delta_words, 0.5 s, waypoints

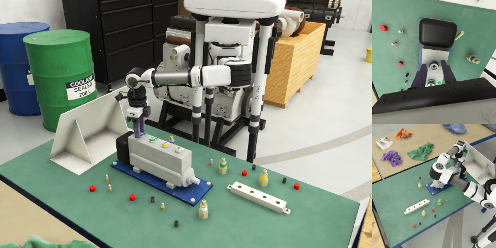R -176 633 1072, 0 100 0, 24 0 97, 36. Base. Camera 809, 1 48 87, 100 -1 0

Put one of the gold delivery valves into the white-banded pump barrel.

R right 9 up 23 away 1 close 10 B500500500
